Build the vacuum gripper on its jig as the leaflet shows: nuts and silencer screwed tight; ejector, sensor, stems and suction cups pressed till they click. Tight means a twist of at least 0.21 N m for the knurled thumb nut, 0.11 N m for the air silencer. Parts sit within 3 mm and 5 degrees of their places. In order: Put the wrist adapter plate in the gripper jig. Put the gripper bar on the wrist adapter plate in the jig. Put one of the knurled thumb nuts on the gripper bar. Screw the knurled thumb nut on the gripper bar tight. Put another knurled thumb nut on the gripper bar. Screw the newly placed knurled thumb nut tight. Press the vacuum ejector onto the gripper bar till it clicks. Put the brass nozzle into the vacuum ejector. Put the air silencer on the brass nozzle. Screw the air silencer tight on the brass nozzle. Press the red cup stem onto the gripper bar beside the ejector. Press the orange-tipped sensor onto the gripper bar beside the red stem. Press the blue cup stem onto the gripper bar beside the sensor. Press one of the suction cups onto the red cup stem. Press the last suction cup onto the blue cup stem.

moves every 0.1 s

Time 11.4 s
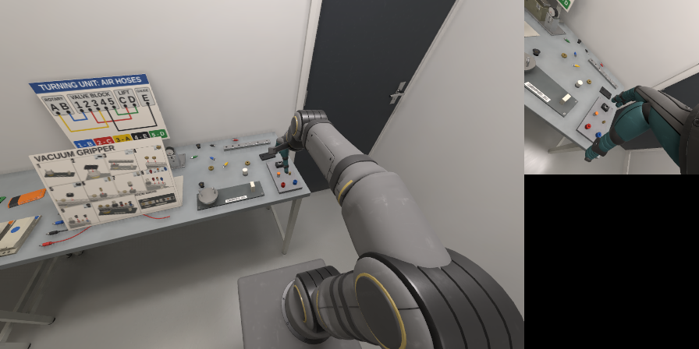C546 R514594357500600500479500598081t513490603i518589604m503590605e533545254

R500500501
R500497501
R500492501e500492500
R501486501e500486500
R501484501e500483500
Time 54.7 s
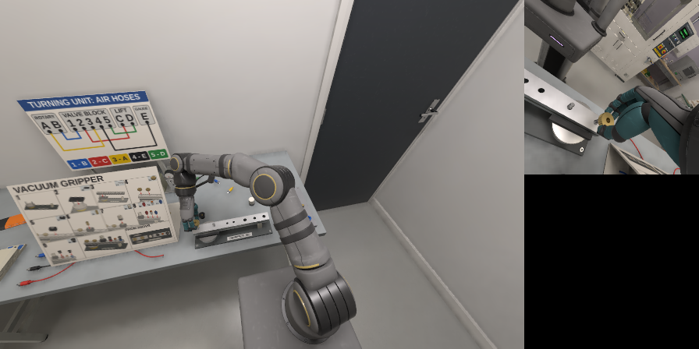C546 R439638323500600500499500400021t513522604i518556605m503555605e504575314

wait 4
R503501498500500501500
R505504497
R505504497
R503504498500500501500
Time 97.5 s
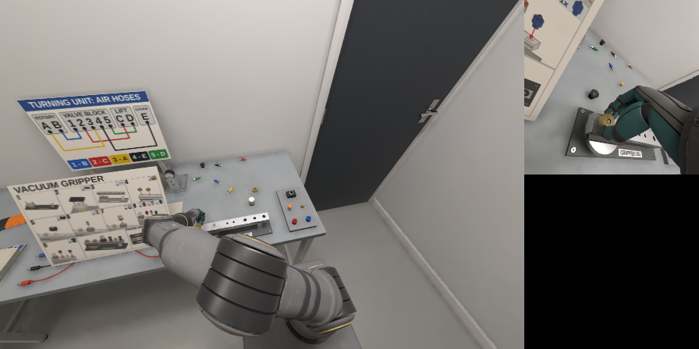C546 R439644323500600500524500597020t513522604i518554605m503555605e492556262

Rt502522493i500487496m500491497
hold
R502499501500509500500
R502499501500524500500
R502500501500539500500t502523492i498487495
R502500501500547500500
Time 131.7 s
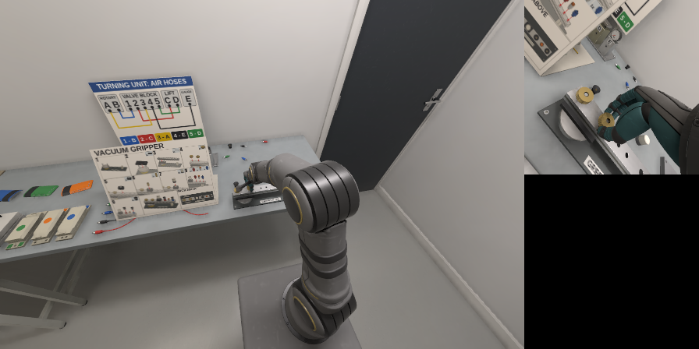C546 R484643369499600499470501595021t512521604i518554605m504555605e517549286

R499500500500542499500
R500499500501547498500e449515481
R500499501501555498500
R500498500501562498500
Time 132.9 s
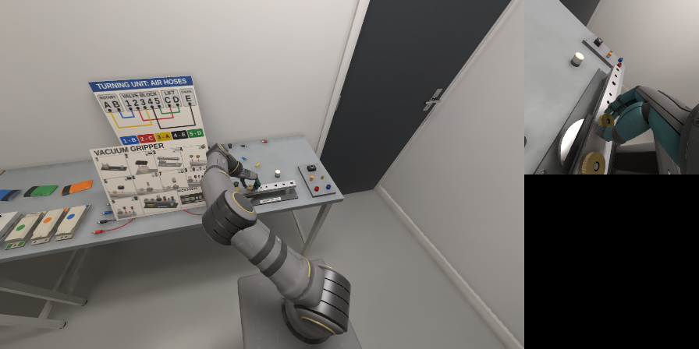C546 R485643369499600501600501492021t513520604i518554605m504554605e481577295

hold
hold
hold
R499499499499498500500t501508498
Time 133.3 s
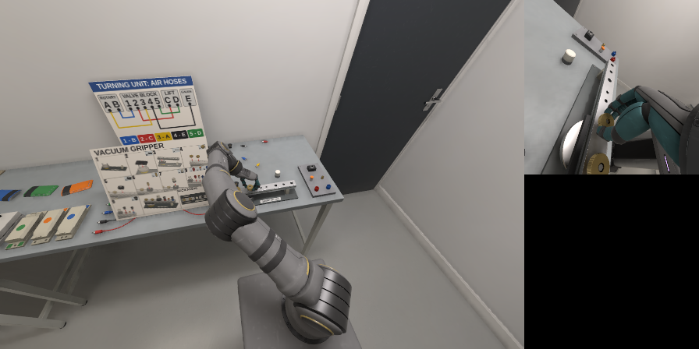C546 R485643369500600500599500485021t513520604i518554605m504554605e481579297

R499499499499495500500t501504499i500497499m500498499
R498499499499490500500t500499500i500501500m500501500
R498499500499482499500i500501500
R499499500500465500500t500498500i500501500m500502500
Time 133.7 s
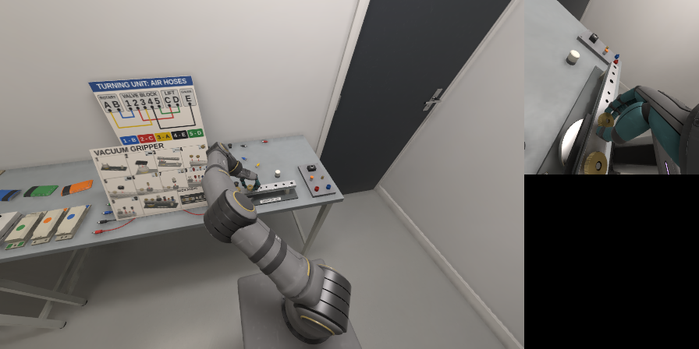C546 R485643369500600500600500494024t514519604i518556606m504556605e481577295

R499499501500447500500t500497500i500501500m500502500
R499499500500434500500t500496500i500503500m500504500
R499499499500428499500t500496501i500508500m500507500
R499500499500427499500t499498501i500506500
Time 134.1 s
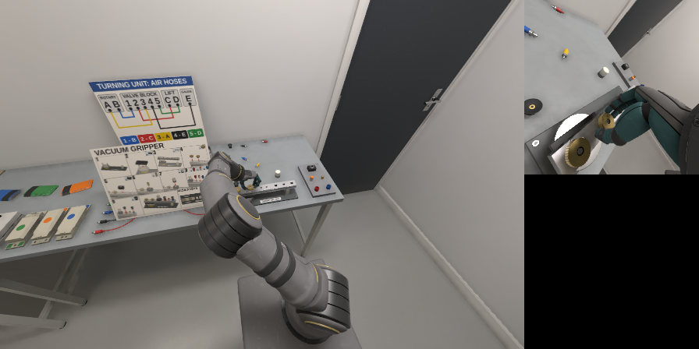C546 R485642369499600500584501554032t513515604i518560606m504560605e485565284

R499500499500427499500m500503500
R499501499500429500500
R499501498500431500500
R499500499500440500500
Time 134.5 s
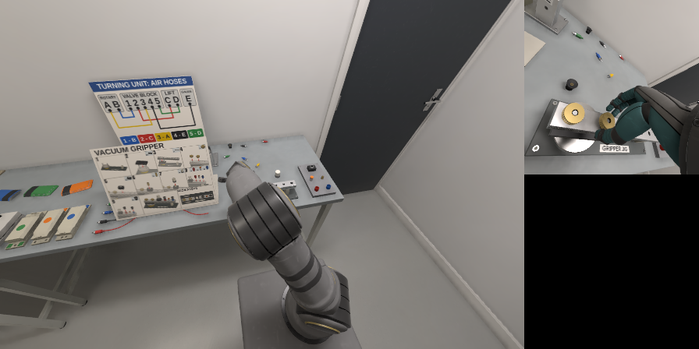C546 R484643369500600498521502598036t513515605i518563606m504564605e501553281

R500498500501451500500
R500497501501460501500e544491516
R501497501501465501500
R501497501501465500500
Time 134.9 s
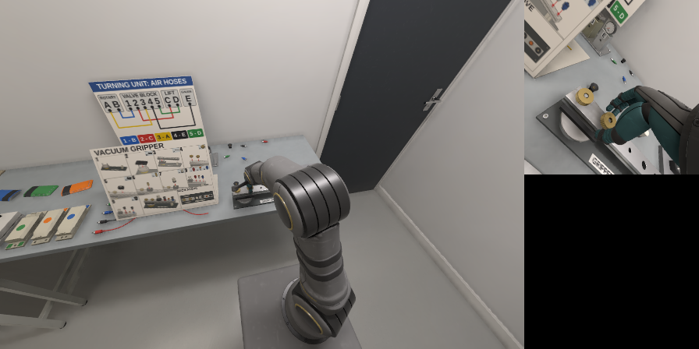C546 R484643368500600499471501596036t513515605i518564606m504564605e516549286

R501498501500463500500e538501519
R500497501500460500500
R499497501500457501500
R498498501500449502500
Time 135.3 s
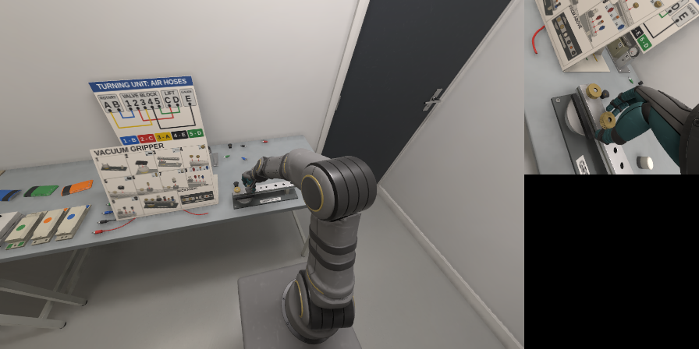C546 R484643368502600499434502575036t513515605i518564606m504564605e527550292

R499498501500440502500
R499498501499432502500
R501498501499428502500
R502499500499427502500
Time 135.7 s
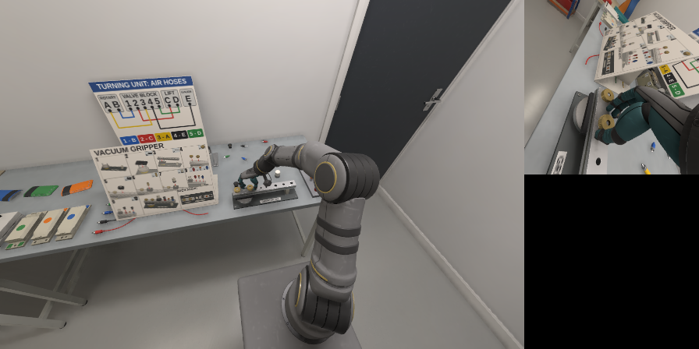C546 R483643368501600500401501516036t513515605i518564606m504564605e536557304

R503500500499427501500
R503500500499427501500
R503500501499429500500t500504500i500497500m500497500
R503500500499446500500t500507500i500494500m500495500
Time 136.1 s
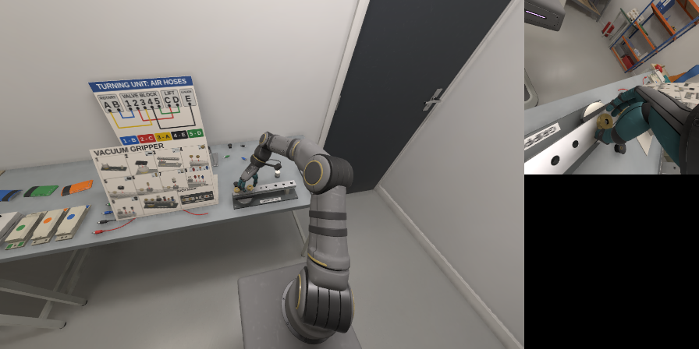C546 R484642368499600501421500439035t513515605i518563606m504563605e534572319

R502501500499467499500t500507500m500495500
Rt500502500i500494500m500495500
Ri500494500m500495500
Ri500494500m500495500
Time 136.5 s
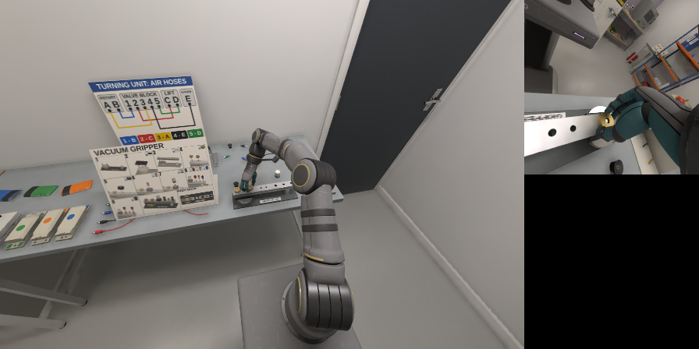C546 R484643368500600500441500419025t513519605i518556606m504556606e529578322

R501500500500499500500i499498500m500494500
Rt500501499m500494499
Rt500507499i499495499m500499499
Rt500511498i500492498m500499499
Rt500513497i500491497m500498498
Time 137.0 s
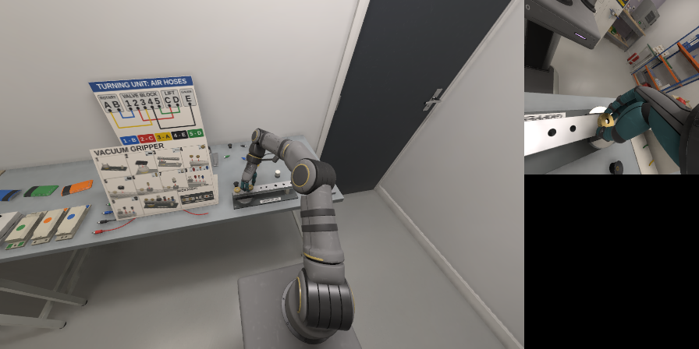C546 R484643368500600500442500418022t513520605i518554606m503554606e529578323

Rt500510498i500492498
R500499500
R500499500500510500500m500497499
R500499500500530500500t500510498
R500499500500550500500i499492497
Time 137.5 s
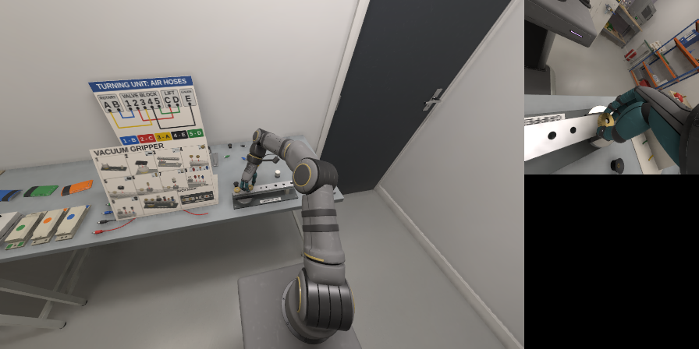C546 R484643368500600500434500425021t512520605i518554606m503554605e531576321

R499499500500562500500e520456466
R499499500500567500500i499492497
R500499501500568501500t502513497i499491497
R500500501500569501500t502514497
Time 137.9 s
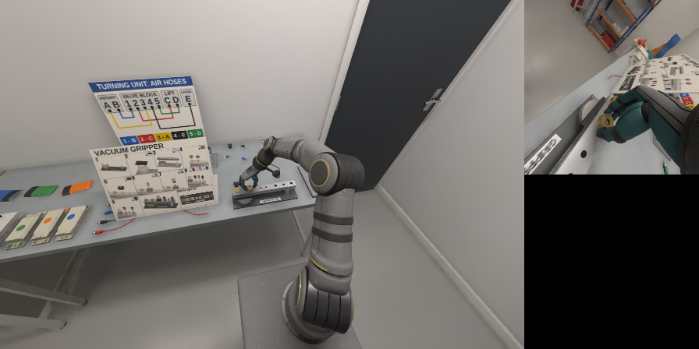C546 R483643368501600500401500486021t511519605i518553605m503553605e536562310

R500500501501569500500t503514497
R500499501501566500500m501497499
R501500500501561500500
R501500500500556500500
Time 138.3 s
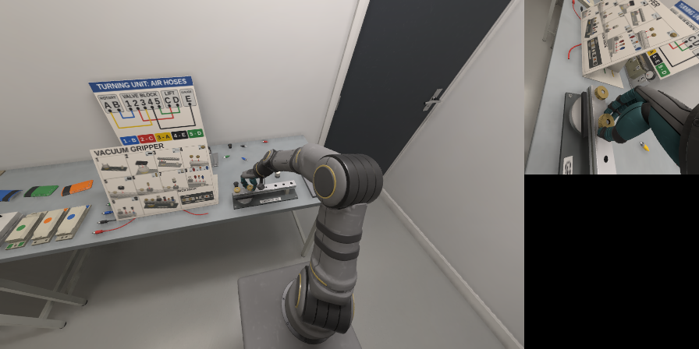C546 R484643369500600499418501557021t511520605i518553605m504554605e532552296

R501500500500549500500
R500499500501542500500
R499500500501537500500e464497479
R499500500501534500500
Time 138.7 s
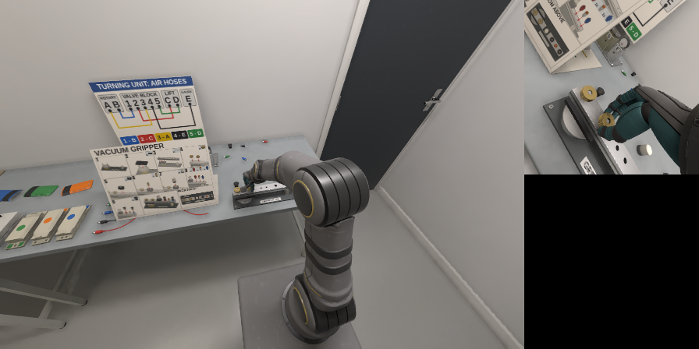C546 R484643369500600499457501591021t511521605i518554606m504555605e521549288

R499500500500536500500t504511497m500495498e460503481
R500500500500540499500
R500499500500545498500
R500499501501552498500e447518484
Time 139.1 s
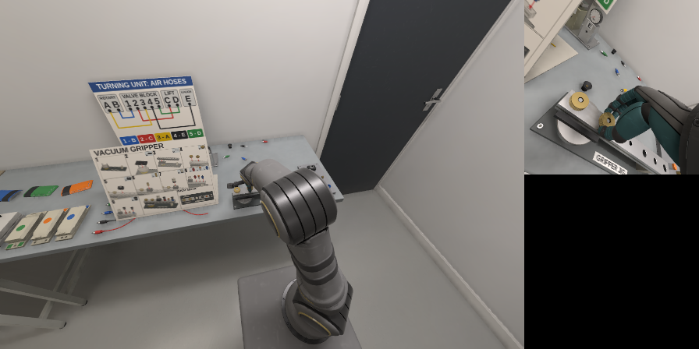C546 R484643369498600498500502600021t512522604i518555606m503555605e508551282

R500498501501559497500
R500498501501565497500
R500498500501567497500
R500499500501568498500
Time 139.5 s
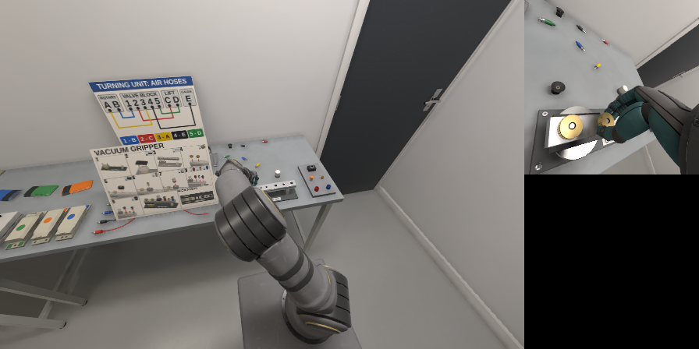C546 R485643369499600499563501577021t513521604i518554606m503554605e492559281

R500499499500568498500
R500499499500569499500
R499499499499567499500
R499499499499551499500
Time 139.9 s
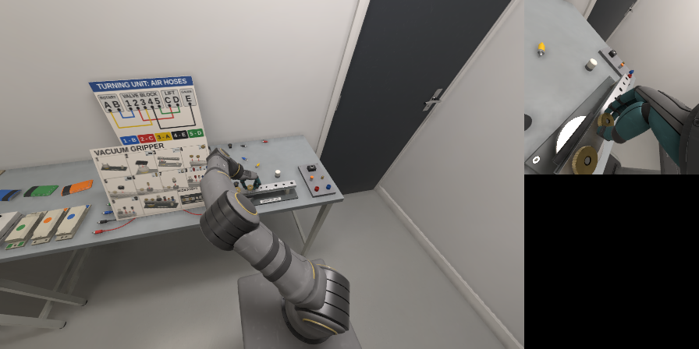C546 R485643369499600501599501511021t513521604i518554606m503554605e482573291

R499499499499530499500
hold
hold
hold
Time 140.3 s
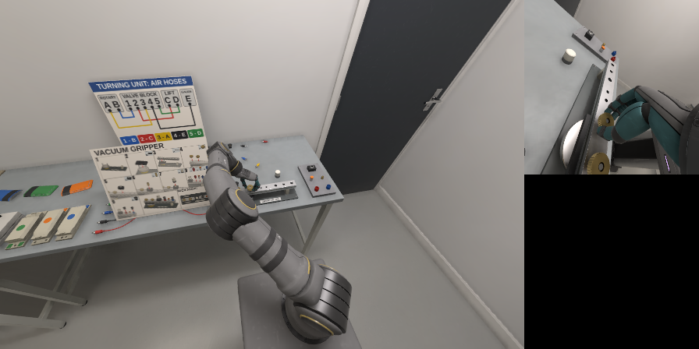C546 R485643369499600501599501485021t513521604i518554606m503554605e482578297

hold
R499499500499497499500t502507499i500494499m500497500
R499499500499495499500t500501500i500499500m500499500
R499499500499489500500t500499500i500501500m500501500
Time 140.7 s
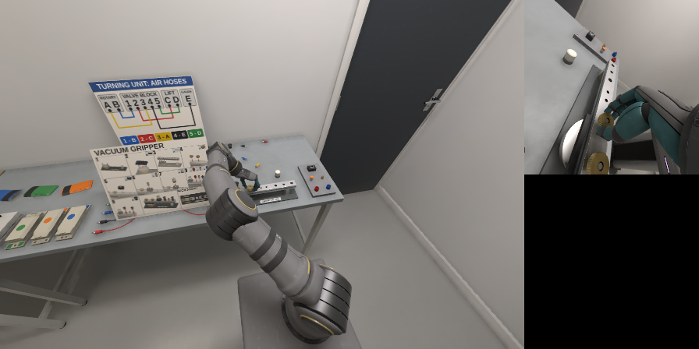C546 R485643369500600500599500487023t513520605i518556606m503555606e482578297

R499499500500482500500t500498500i500501500m500502500
R500499501500465500500t500498499i500501499m500502499
R500499501500448500500t500497500i500502500m500502500
R500499501500435500500t500494500i499508499m500507499
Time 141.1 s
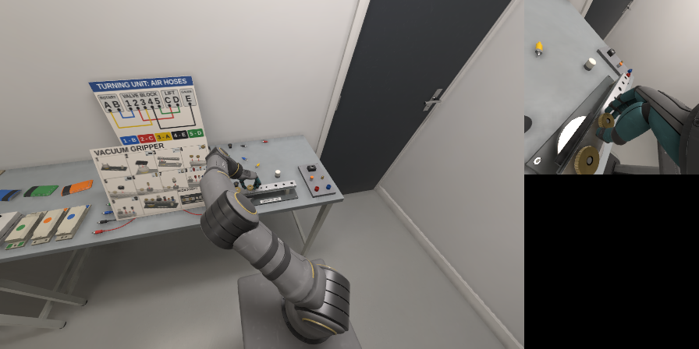C546 R485643369500600500596500527028t513517604i518558606m503558605e483572290

R499500500500429500500t500497500m500507500
R499500499500427499500i500504499m500505500
R499500499500427499500
R500501498500429500500i500499500
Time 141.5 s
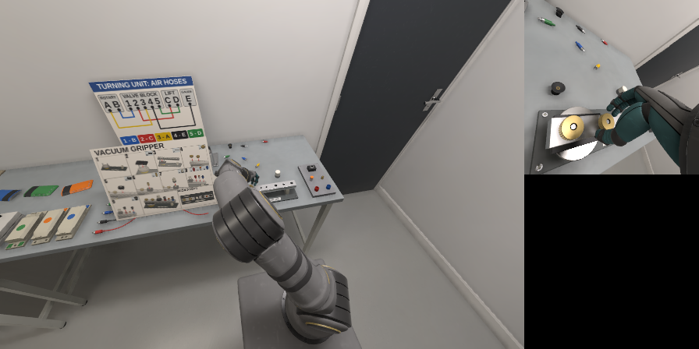C546 R484643369500600499547500588036t513515604i518564605m503564605e493558281

R500501498499432501500
R500500499500441501500
R500498500501452501500
R501497501502461501500e542492515
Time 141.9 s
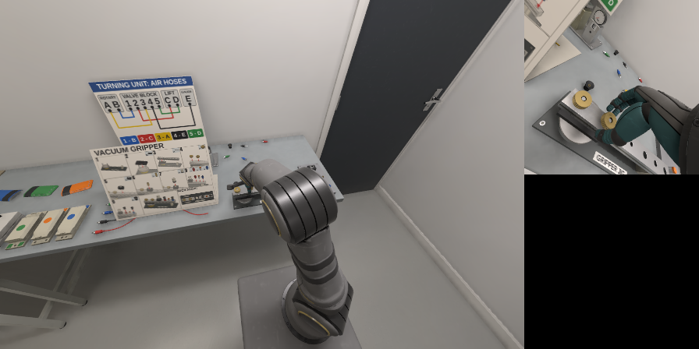C546 R484644368500600499485501599036t513515604i518563605m503564605e510550284

R501497501501465500500
R501498501501466500500
R501498501500464500500e539502520
R501497501500462501500
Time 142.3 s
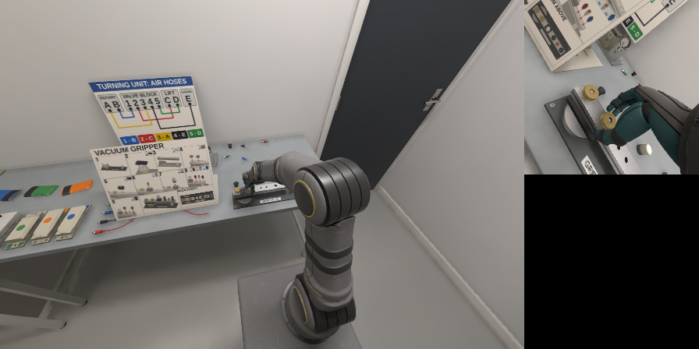C546 R484644368502600500448501586036t513515604i518563605m503564605e522549289

R500497501499459502500
R499498501499451502500
R499498501499441502500e531520535
R500498501499433502500
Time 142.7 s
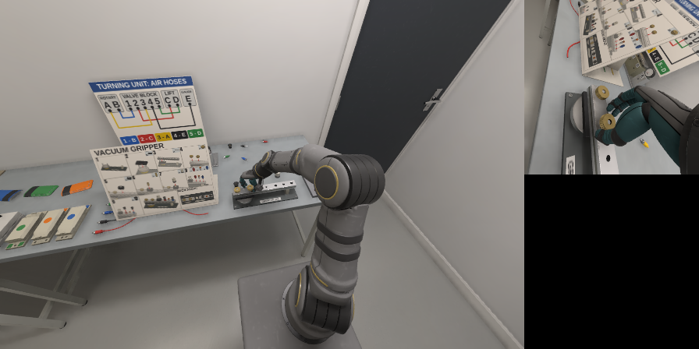C546 R484643368502600500411502545036t513515604i518563605m503564605e533553297

R501498501499429502500
R502499501499428502500
R503500500499428501500
R503500500499428501500
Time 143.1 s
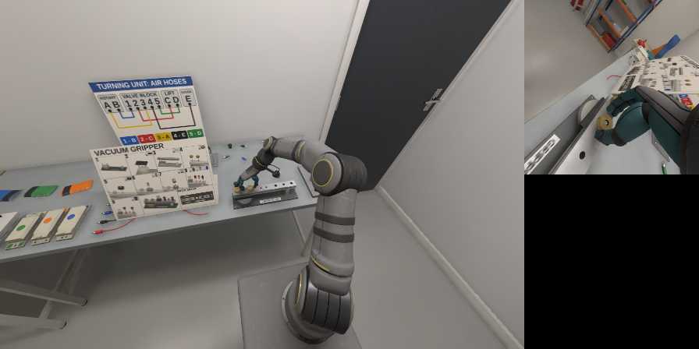C546 R483643368500600501406500467036t513515604i518563605m503564605e537564312

R504501500499429500500t500501500i500499500m500499500
R503501501499445499500t500504500i500496500m500495500
R503501500499465499500i500496500
R502500500499484499500t500504500i500496500m500495500
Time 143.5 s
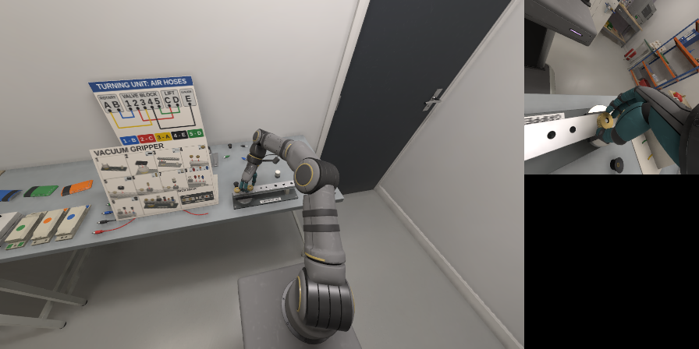C546 R484643368500600501440500420029t513518604i518560605m503559605e531577322

Rt500503500i500496500m500495500
Rt500503500i500496500m500495500
Rt500499500i500496500m500495500
Ri500496500m500495500
Rt500501500i500501500m501500500
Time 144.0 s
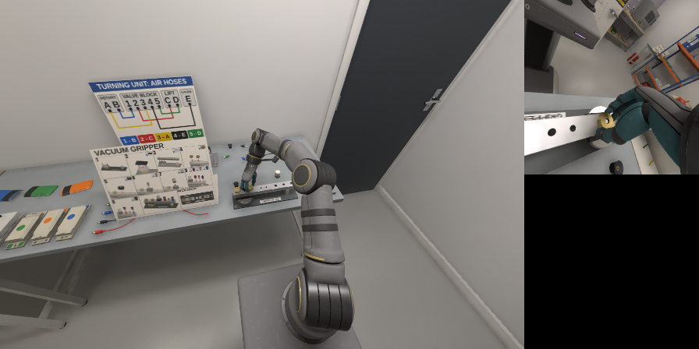C546 R484643368500600500442500419024t513518604i518556605m504554605e530579323

Rt500506499i500499499m500500499
Rt500511498i500496499m500499499
Rt501512498i500494499m500497499
Rt500508499i500495499
R500499499500508500500t500506499
R500500499500527500500
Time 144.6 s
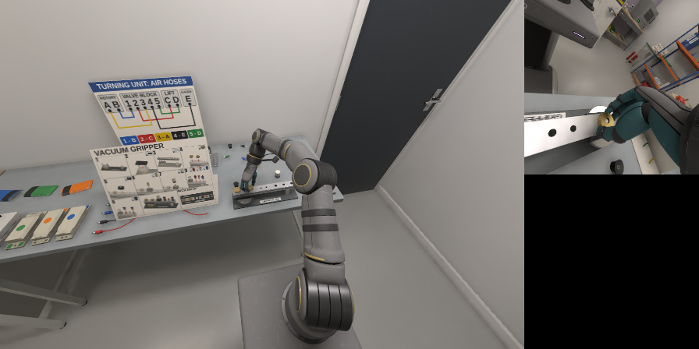C546 R484643368500600500439500421022t513520604i518555605m503554605e530578323

R500500500500547500500i499496499
R500499500500561500500
R500499500500567501500t502508498
R500499500500569501500t502509498i500496499
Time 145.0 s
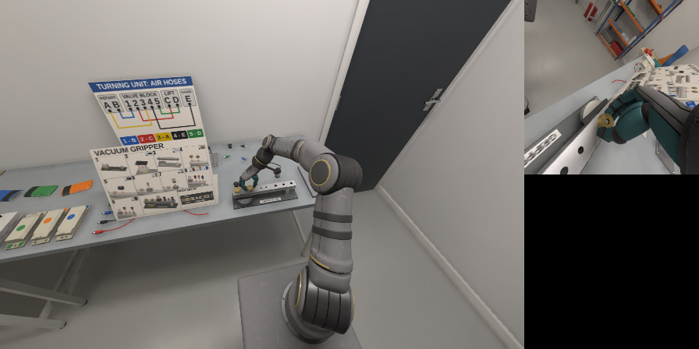C546 R484643368500600500403500474022t512519604i517554605m503553605e537567314

R500500500500569501500t502511498i500495499
R500500500500569500500m500497499
R500500500500567500500t503511498
R500500500500562500500
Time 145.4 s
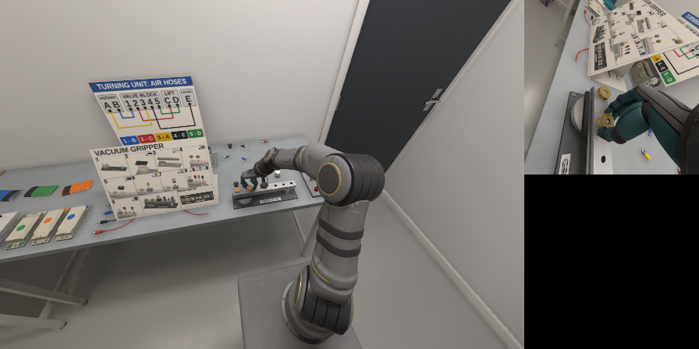C546 R484643369500600499413501549021t512520604i518554605m503554605e536555300

R500500500501557500500
R500500500501550500500
R499500500501542500500
R499499500501537500500e462496478
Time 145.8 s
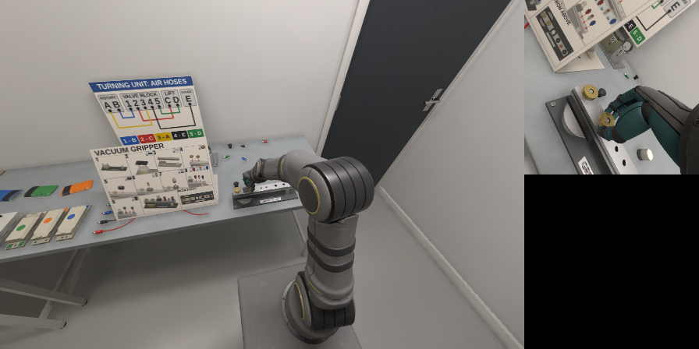C546 R484643369500600499452501588021t512521604i518555605m503554605e525549290

R499500500500534500500
R499500500500536500500e460503481
R499500500500540499500
R499500500500544498500
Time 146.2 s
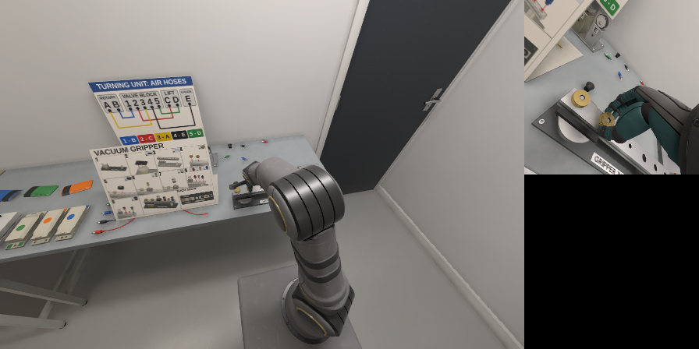C546 R484643369498600498492502600021t512522604i518556605m503555605e512550284

R499499501501551498500t504508498i499492498m501495498
R500499501501558498500e446523490
R500499501502564498500
R499499501501568498500
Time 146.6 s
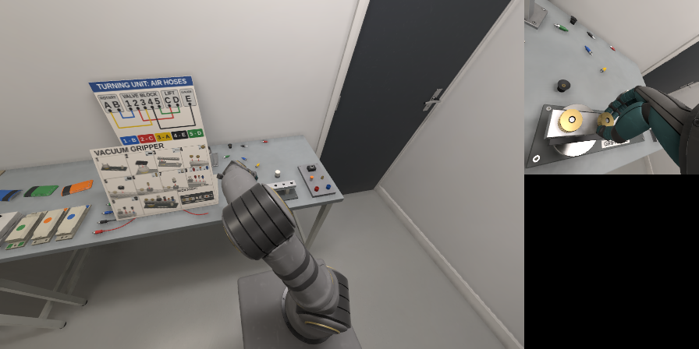C546 R485643369498600499553502584021t514521604i518555605m504554605e496556281

R499499500501569498500
R499499500500569498500
R499499499500568498500
R499499499499567499500
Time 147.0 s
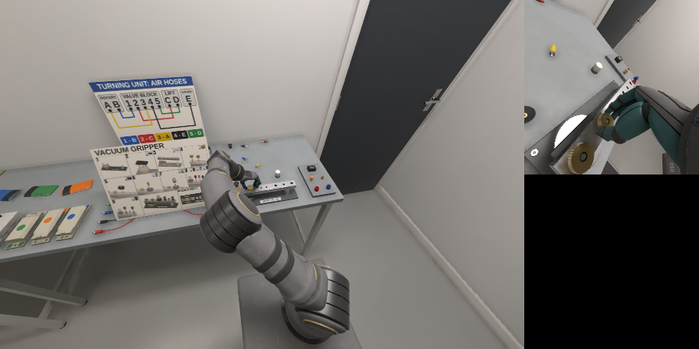C546 R485643369499600501597501523021t514520604i517555605m504554605e484569288

R499500499499553499500
R499500500499532499500
hold
R499499500
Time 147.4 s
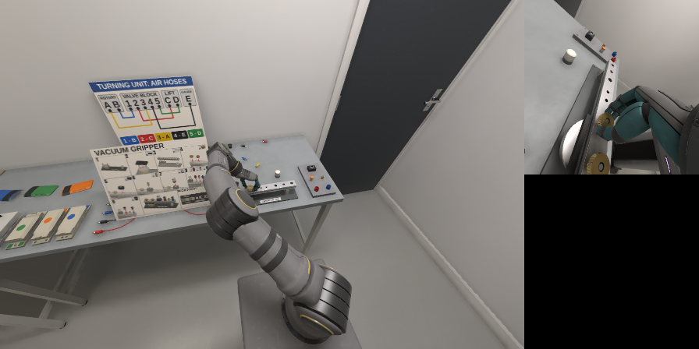C546 R485643369500600501599500485021t514520604i518555605m504554605e482578297

hold
Rt501510498i500494498m500497499
R499499500499499500500t501507499i500496499m500498500
R499499500499497500500t500501500i500499500m500499500
R500499500499495500500t500499500i499500500m500500499
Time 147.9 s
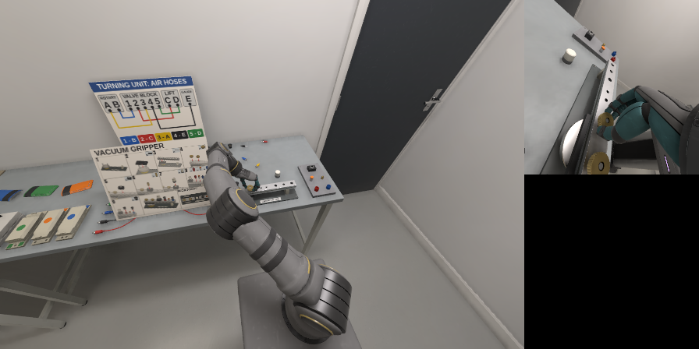C546 R485643369500600500599500486022t513520604i518556606m503555606e482578297

R500500500500489500500t500498500i500501500m500501500
R500500501500479500500t500498500i500501500m500502500
R500499501500461500500t500497500i500502500m500502500
R500499501500445500500t500495500i500507499m500508499
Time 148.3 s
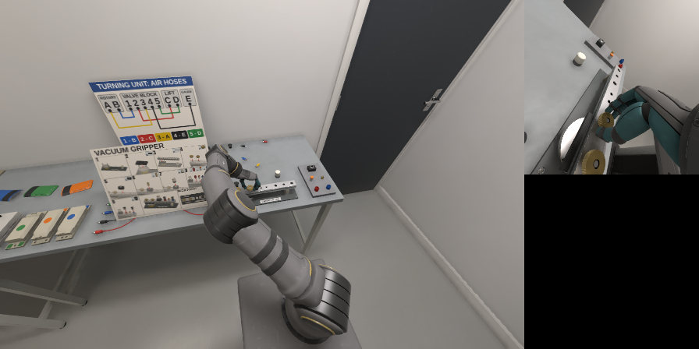C546 R485643369500600500600500506027t513518604i518558606m503557605e482574293

R499499500500434500500t500497500
R500500499500429500500i500504500m500505500
R499500499500427500500
R499501499500428500500
